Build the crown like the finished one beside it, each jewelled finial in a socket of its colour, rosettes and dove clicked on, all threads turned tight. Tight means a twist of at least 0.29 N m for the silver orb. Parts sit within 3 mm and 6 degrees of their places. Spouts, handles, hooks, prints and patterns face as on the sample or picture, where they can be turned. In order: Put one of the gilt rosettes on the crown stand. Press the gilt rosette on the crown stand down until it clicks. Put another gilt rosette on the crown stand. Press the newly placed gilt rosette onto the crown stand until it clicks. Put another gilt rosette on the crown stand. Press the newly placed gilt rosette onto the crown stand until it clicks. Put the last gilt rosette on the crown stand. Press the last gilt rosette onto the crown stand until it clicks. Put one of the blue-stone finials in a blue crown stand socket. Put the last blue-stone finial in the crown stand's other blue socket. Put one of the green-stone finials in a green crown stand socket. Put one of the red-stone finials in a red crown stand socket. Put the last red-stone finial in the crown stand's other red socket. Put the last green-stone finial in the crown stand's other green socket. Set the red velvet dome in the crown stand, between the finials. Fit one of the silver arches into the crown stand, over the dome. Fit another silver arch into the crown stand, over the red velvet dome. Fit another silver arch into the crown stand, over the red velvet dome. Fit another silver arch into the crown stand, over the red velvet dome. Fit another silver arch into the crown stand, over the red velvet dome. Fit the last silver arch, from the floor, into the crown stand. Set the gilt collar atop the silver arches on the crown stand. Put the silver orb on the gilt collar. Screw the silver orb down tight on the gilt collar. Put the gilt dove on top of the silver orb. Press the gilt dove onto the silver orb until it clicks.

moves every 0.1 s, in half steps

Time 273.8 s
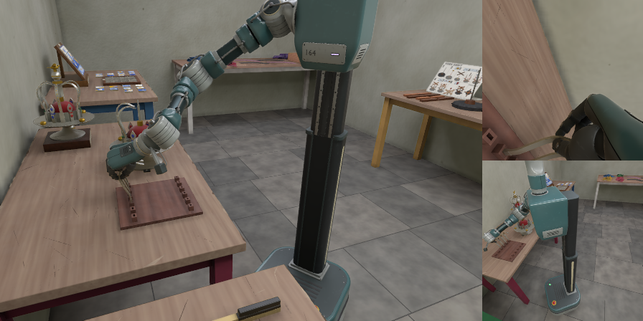C524 R412617470469582548410491457000t515541624i517556625m506544569r490540561l479540555e463552537

R502462501m500500497r500500497l500500498
R502460501
R502464501m500500497r500501497l500501498
R504474499
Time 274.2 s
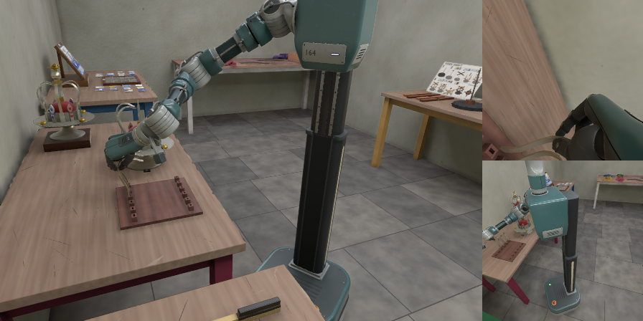C524 R412610471469582548410491457000t515541624i517556625m506544566r490540559l479540553e461549539

R504484499m500500497
Rm500501498r500501499l500501499
hold
R502498501
